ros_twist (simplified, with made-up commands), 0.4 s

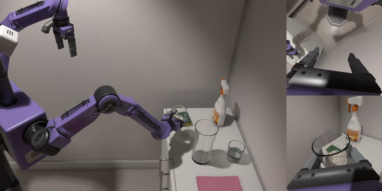R 709 -421 149, 95 19 -26, 19 -98 0, 79. L 360 -9 521, 0 0 -100, 0 100 0, 94. Camera -193 -1047 1126, 56 56 -61, 70 -71 0

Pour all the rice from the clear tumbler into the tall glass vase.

right_twist: {linear: {x: -0.024, y: -0.068, z: 0.094}, angular: {x: 0.00, y: 0.01, z: -0.22}}
right_gripper: {position: 0.069}
left_twist: {linear: {x: 0.000, y: 0.000, z: 0.000}, angular: {x: 0.00, y: 0.00, z: 0.00}}
left_gripper: {position: 0.094}
